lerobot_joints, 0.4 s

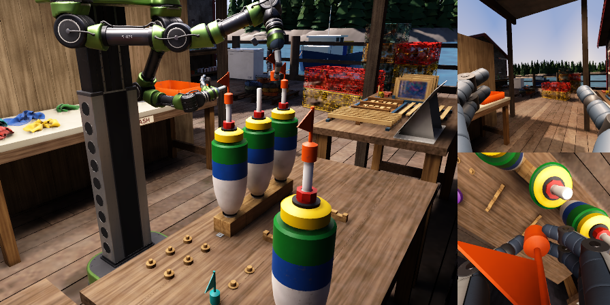R joints -37 80 33 -39 -101 -111, 697 161 567, 1 2 -100, -72 69 1, 18, tips 0 -17 145, 12 18 147, -12 18 146. L joints 0 -42 135 -102 -74 161, 173 442 470, -39 84 38, 88 46 -12, 108, tips 0 63 145, 12 -62 147, -12 -62 146. Torso joints 677. Base. Camera 1359 -924 726, -59 73 -34, 78 63 -1
{"right_j1.pos": -36.9, "right_j2.pos": 80.2, "right_j3.pos": 32.7, "right_j4.pos": -39.5, "right_j5.pos": -100.9, "right_j6.pos": -110.7, "right_grip.pos": 14, "right_thumb_x.pos": 0.0, "right_thumb_y.pos": -17.3, "right_thumb_z.pos": 144.8, "right_index_x.pos": 11.5, "right_index_y.pos": 18.3, "right_index_z.pos": 146.9, "right_middle_x.pos": -11.5, "right_middle_y.pos": 17.8, "right_middle_z.pos": 146.0, "left_j1.pos": -0.4, "left_j2.pos": -42.3, "left_j3.pos": 134.9, "left_j4.pos": -102.2, "left_j5.pos": -74.4, "left_j6.pos": 160.6, "left_grip.pos": 85, "left_thumb_x.pos": 0.0, "left_thumb_y.pos": 63.2, "left_thumb_z.pos": 145.2, "left_index_x.pos": 11.5, "left_index_y.pos": -61.7, "left_index_z.pos": 146.5, "left_middle_x.pos": -11.5, "left_middle_y.pos": -61.6, "left_middle_z.pos": 146.4, "t1.pos": 677.1, "forward.pos": 0.0, "left.pos": 0.0, "turn_left.pos": 0.0}

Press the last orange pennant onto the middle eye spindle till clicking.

{"right_j1.pos": -36.6, "right_j2.pos": 80.9, "right_j3.pos": 30.8, "right_j4.pos": -39.2, "right_j5.pos": -99.9, "right_j6.pos": -110.1, "right_grip.pos": 2, "right_thumb_x.pos": 0.0, "right_thumb_y.pos": 3.0, "right_thumb_z.pos": 136.4, "right_index_x.pos": 11.5, "right_index_y.pos": -1.6, "right_index_z.pos": 138.9, "right_middle_x.pos": -11.5, "right_middle_y.pos": 0.9, "right_middle_z.pos": 139.1, "left_j1.pos": -0.7, "left_j2.pos": -41.7, "left_j3.pos": 134.6, "left_j4.pos": -102.1, "left_j5.pos": -74.7, "left_j6.pos": 160.0, "left_grip.pos": 86, "left_thumb_x.pos": 0.0, "left_thumb_y.pos": 63.9, "left_thumb_z.pos": 145.1, "left_index_x.pos": 11.5, "left_index_y.pos": -61.9, "left_index_z.pos": 146.4, "left_middle_x.pos": -11.5, "left_middle_y.pos": -62.4, "left_middle_z.pos": 146.3, "t1.pos": 677.1, "forward.pos": -63.8, "left.pos": 13.1, "turn_left.pos": 0.0}
